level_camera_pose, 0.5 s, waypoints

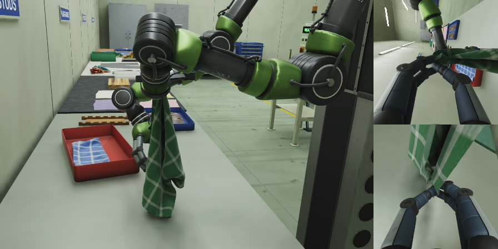R -98 399 899, 17 63 -76, -80 -36 -48, 0, tips 0 -3 146, 12 6 147, -12 6 147. L -72 127 823, -8 14 99, 3 99 -13, 0, tips 0 1 145, 12 -9 147, -12 -2 146. Base. Camera 1316, 1 29 96, 100 -4 0
R476600475517563424420464452000t500500500i500500500m500500500 L482532456492514599503599487000t500500500i500500500m500500500 B500500500

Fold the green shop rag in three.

R476596478506565424420457457000t500523485i500481490m500481490 L482532453476517596506599484000t500479487i500520490m500514492
